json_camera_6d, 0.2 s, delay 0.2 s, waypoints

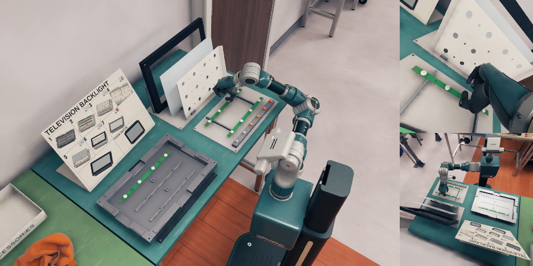R 107 -157 1627, -3 62 78, -82 -46 33, 11, tips 17 29 106, 17 65 108, 6 44 74, -10 40 66, -21 39 60. Base. Camera 1205, -1 -65 -76
{"arm": {"position": [0.107, -0.157, 1.627], "rotation": [-0.565, 0.633, -0.529, -0.824, -0.458, 0.333], "gripper": 0.011, "thumb": [0.017, 0.029, 0.106], "index": [0.017, 0.065, 0.108], "middle": [0.006, 0.044, 0.074], "ring": [-0.010, 0.040, 0.066], "little": [-0.021, 0.039, 0.060]}, "base": [0.000, 0.000, 0.000]}

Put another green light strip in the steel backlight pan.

{"arm": {"position": [0.111, -0.144, 1.648], "rotation": [-0.564, 0.632, -0.531, -0.825, -0.458, 0.332], "gripper": 0.012, "thumb": [0.018, 0.029, 0.107], "index": [0.017, 0.067, 0.109], "middle": [0.006, 0.044, 0.074], "ring": [-0.010, 0.040, 0.066], "little": [-0.021, 0.039, 0.058]}, "base": [0.000, 0.000, 0.000]}
